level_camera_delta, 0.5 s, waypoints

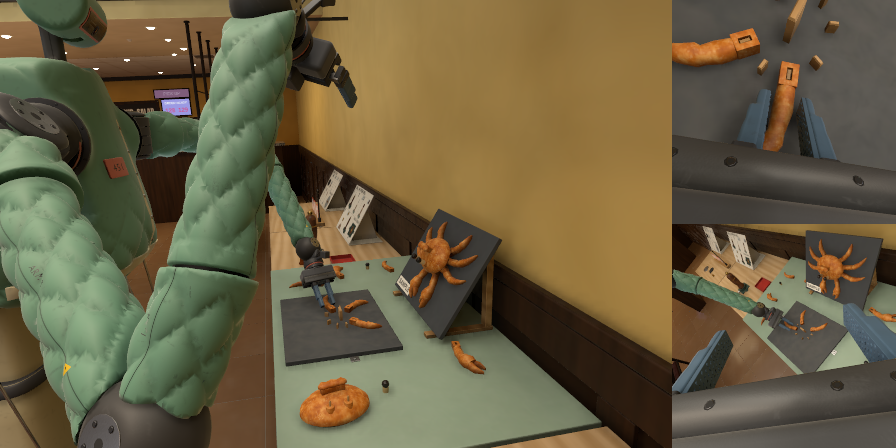R -24 -51 745, 26 45 85, 84 32 -43, 110. L -63 576 1264, 29 70 -65, -91 0 -41, 27. Camera 1469, -1 24 97, 100 6 0

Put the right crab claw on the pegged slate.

R500500500500500500500 L501469517500500500500
